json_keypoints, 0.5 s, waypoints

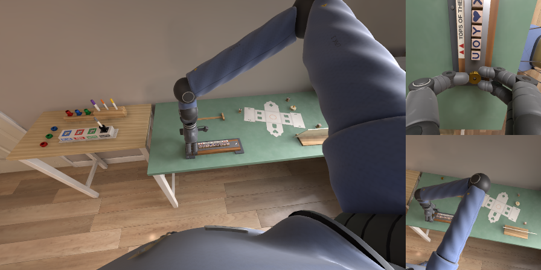R 585 -16 829, 0 0 -100, -100 5 0, 17, tips 0 -20 157, 15 19 160, -15 20 160. Base. Camera 132 -14 1503, 62 -8 -78, -14 -99 0
{"arm": {"points": [585.8, -15.8, 949.4, 603.7, -16.6, 829.4, 566.8, -14.8, 829.5], "thumb": [0.0, -20.0, 156.9], "index": [15.2, 18.9, 159.7], "middle": [-15.2, 20.0, 159.5]}, "base": [0.0, 0.0, 0.000]}

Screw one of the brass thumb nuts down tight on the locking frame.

{"arm": {"points": [586.0, -14.1, 950.1, 601.9, -7.1, 830.0, 568.5, -20.9, 830.2], "thumb": [0.0, -20.9, 158.8], "index": [15.2, 14.9, 160.6], "middle": [-15.2, 21.1, 160.6]}, "base": [0.0, -0.1, -0.001]}
